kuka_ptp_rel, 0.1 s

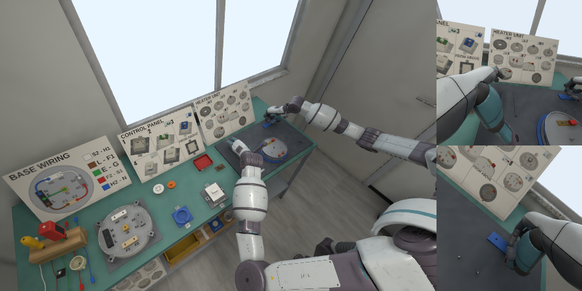R joints 53 31 -39 75 37 -60 15, 849 -247 22, 0 0 -100, 99 17 0, 0, tips 24 45 134, 28 68 136, 8 54 92. L joints 38 41 -36 110 35 -54 72, 711 122 129, 16 -62 -77, -97 -25 0, 119, tips 21 42 132, 30 -157 133, 6 -157 134. Torso joints 553. Base. Camera 242 690 1034, 49 -39 -78, -58 -81 3

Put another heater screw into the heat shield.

R: PTP_REL {A1 0.11, A2 0.13, A3 0.08, A4 0.40, A5 0.06, A6 -0.41, A7 0.11}
R: SET_thumb({thumb_x 0.0, thumb_y 1.2, thumb_z -0.1})
R: SET_index({index_x 0.1, index_y -1.5, index_z -0.3})
R: SET_middle({middle_x 0.5, middle_y 0.0, middle_z -1.0})
L: GRIP(118.5)
